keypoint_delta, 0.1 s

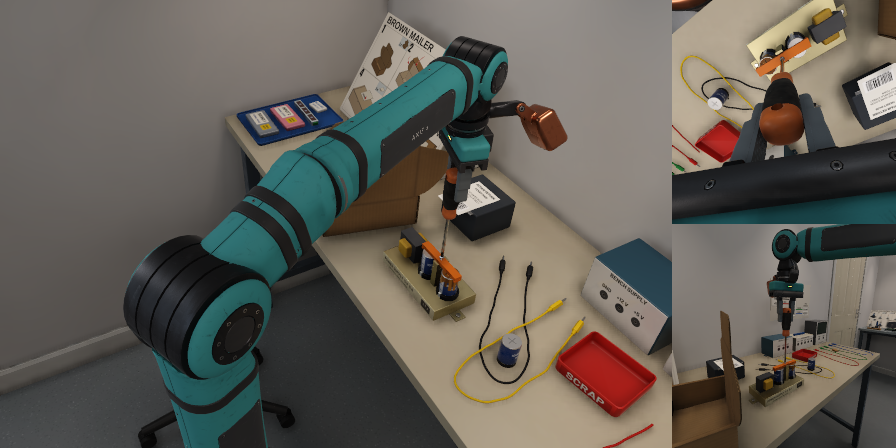R 212 639 840, 2 100 0, -18 0 98, 31. Base. Camera 1703, 0 65 76, 100 0 0

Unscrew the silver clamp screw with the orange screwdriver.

R499503502519501524478501482
